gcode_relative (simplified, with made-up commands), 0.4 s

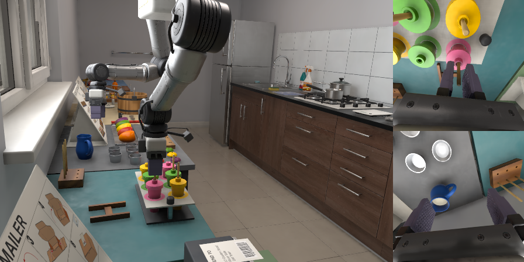R 244 -183 985, 1 15 -99, 18 97 15, 94. L 99 305 919, 0 0 -100, 10 100 0, 19. Base. Camera 265 1199 1262, -30 -92 -24, -95 30 4

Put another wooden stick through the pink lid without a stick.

T2 G91 G1 X2.1 Y-1.6 Z24.9 A-0.4 B-1.4 C0.0 S18.7
